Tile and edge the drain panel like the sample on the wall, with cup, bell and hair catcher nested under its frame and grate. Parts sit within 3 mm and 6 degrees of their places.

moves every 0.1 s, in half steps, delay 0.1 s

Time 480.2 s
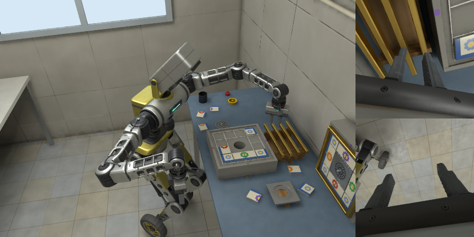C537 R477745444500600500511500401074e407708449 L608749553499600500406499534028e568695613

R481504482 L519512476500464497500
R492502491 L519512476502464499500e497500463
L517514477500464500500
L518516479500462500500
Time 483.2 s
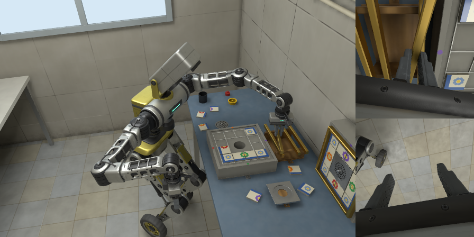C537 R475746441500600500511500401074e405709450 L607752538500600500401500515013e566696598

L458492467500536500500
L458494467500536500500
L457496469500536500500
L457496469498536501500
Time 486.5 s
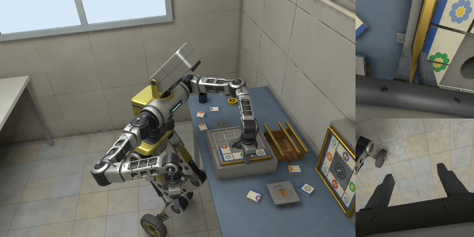C537 R475746441500600500511500401074e405709450 L560761505500600500488500599013e560700577

L500502500500500500510
L500502500500500500508
hold
hold
L500496500
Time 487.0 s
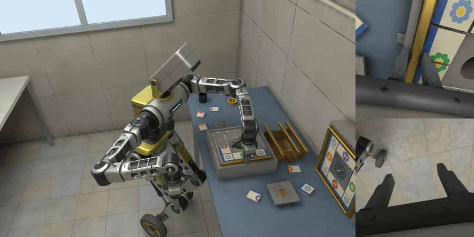C537 R475746441500600500511500401074e405709450 L560762505500600500488500599023e560700577

L500482500
L501466507
L504458531499490498500
L506460559500480500540e520468559
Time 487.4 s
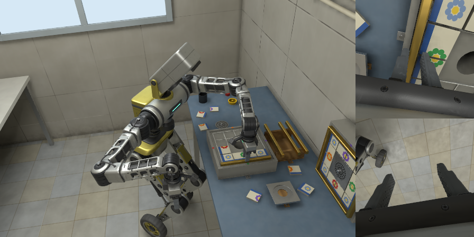C537 R475746441500600500511500401074e405709450 L561757507500600500487500599021e560698578

L508468578500472500540e522466574
L508476588500466500533
L509482593501464502500
L509484596501464502500
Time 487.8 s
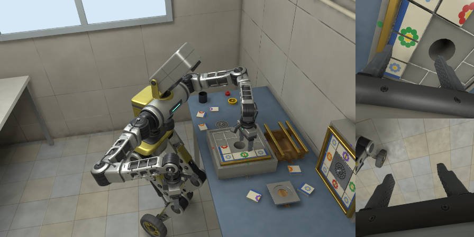C537 R475746441500600500511500401074e405709450 L563750524500600499465501594074e565692594

L509486596500464500500
L509488596500464500500e499492594
L511490597501464502500e493492592
L511492597501464502500
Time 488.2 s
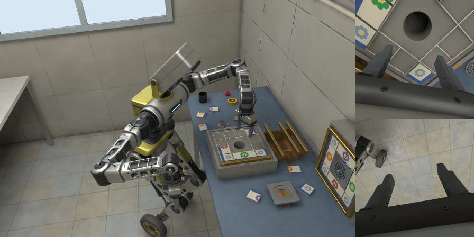C537 R475746441500600500511500401074e405709450 L565747545500600499441501581074e567690615

L509492596503464500500
L509492596503464500500
L509494596501464502500
L511496597500464500500
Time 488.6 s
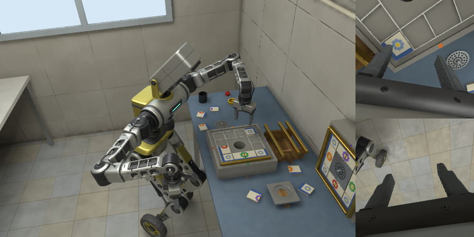C537 R475746441500600500511500401074e405709450 L567745566500600500421500561074e563692636

L511496597500464500500
L511496594501464502500
L511496594503464500500
L509500593503464500500
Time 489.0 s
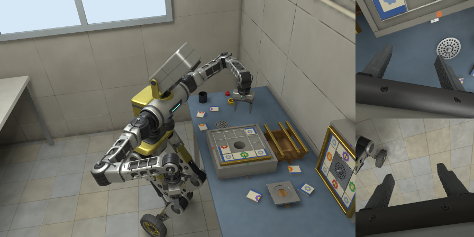C537 R475746441500600500511500401074e405709450 L570745587500600499407500537074e554698655

L508502588500468500500
L508502578500474500500
L506504559500484500500
L505506536503492500500
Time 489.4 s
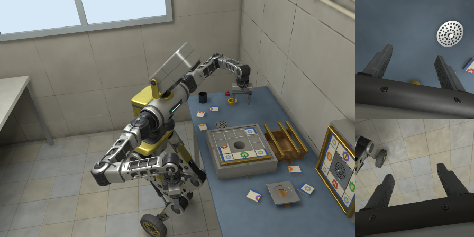C537 R475746441500600500511500401074e405709450 L572745605500600499401500516074e543705669

L503506516503498500500
L501502504
hold
hold
B499500499
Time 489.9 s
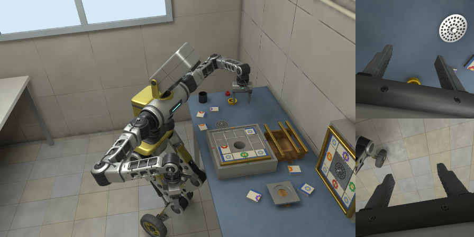C537 R475746441500600500511500401074e405709450 L572746609500600500401500514074e540707671

B494500491
B484500475
R496500501 L499498498 B473501458
B464502445
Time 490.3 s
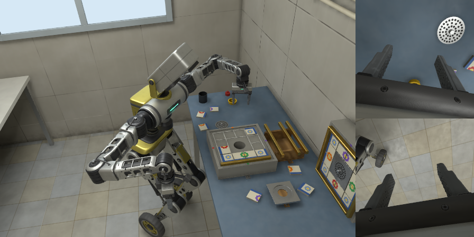C537 R460746443500600500504500400074e391709458 L569746604500600500402500521074e542707668

R496500501 L499500498 B460502438
B459502436
B462502441
B469502452
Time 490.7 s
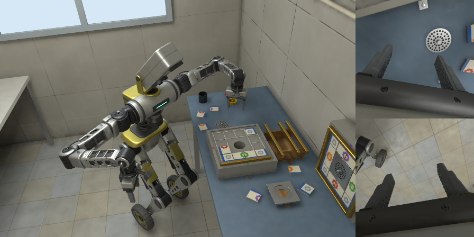C537 R426746454500600500488500401074e364709476 L560746593500600500407500537074e544707662

B479501467
R504500499 B491501484
L501500502 B499500489
R506500498 B502500477
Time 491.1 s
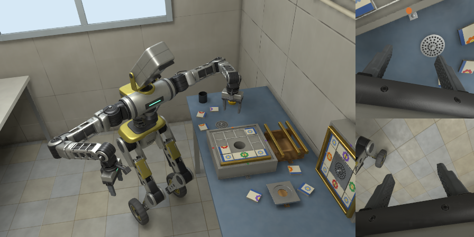C537 R409746461500600500479500402074e347709492 L555746589500600500411500545074e545707658

R499500498 B501500460
L497500497 B500500449
L500500497 B499500449
B499500458
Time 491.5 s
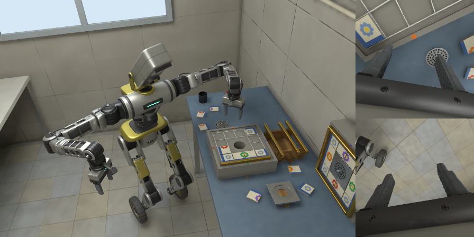C537 R391746465500600500465500406074e334709505 L554746571500600500418500557074e554707641

L501500502 B500500476
B504500489
R504500499 L500500503 B513500488
B527499475
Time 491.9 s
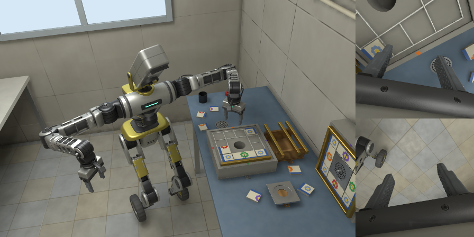C537 R385746467500600500461500408074e330709510 L553746564500600500421500561074e556707635

R499502496 L502502496 B540498460
R497502497 L500502494 B551498449
R497502500 B558497443
L500500497 B560497440
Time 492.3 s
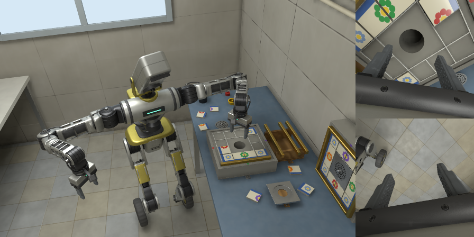C537 R376746455500600500447500415074e327709506 L557746526500600500431500572074e571707594

B559497441
B555497445
B547497453
B536498464
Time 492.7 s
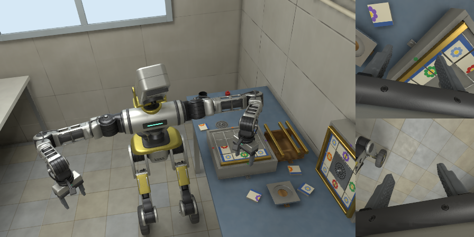C537 R364746444500600500434500425074e324709502 L553746483500600501444500583074e579707549

B523499477
R501498502 L501500504
R503498500 L502500506 B501500502
B499501510
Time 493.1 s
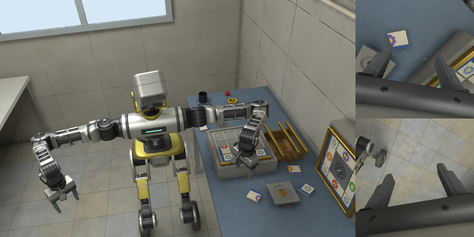C537 R360746441500600500431500428074e323709501 L551746473500600501448500585074e579707537

L500500500 B501501516
B503500523
B504500529
L500500500 B505500535
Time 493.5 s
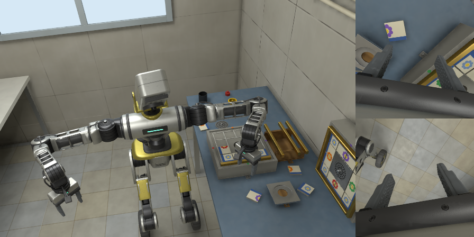C537 R366746436500600500435500424074e325709495 L555746479500600500443500582074e580707543

B506500541
R502500499500498500500 L501500502 B506500547
B506500553
B507500558
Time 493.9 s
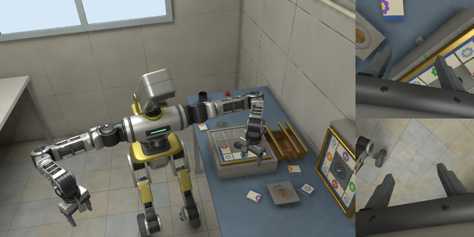C537 R381746424500600500446500416074e332709478 L563746491500600500433500574074e579707557

B508501562
B508501566
R503500500 B508501571
B508500574
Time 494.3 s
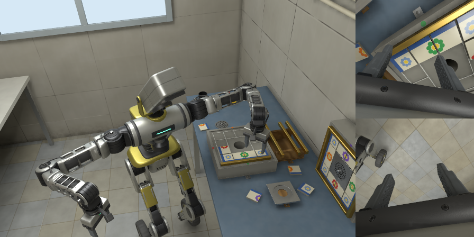C537 R407746410500600500464500407074e347709454 L571746511500600500420500559074e574708579

B509500577
B510501579
L501500502 B510501581
B510501583
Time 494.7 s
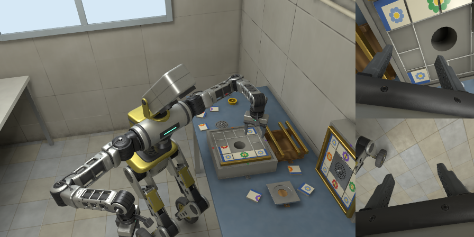C537 R440746400500600500487500401074e371709429 L576746537500600500408500539074e563708603

B510501584
B510501584
B509501584
B509500583
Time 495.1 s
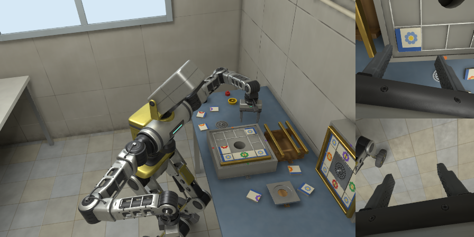C537 R478746398500600500512500401074e404709409 L574746566500600500401500514074e544708626

B510500581
B510501580
B509501578
B509501575
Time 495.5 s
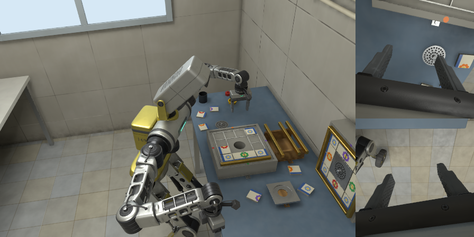C537 R513746405500600500537500407074e439709398 L565746592500600500401500489074e521708643

B508500571
B508500567
B507501563
B507501559
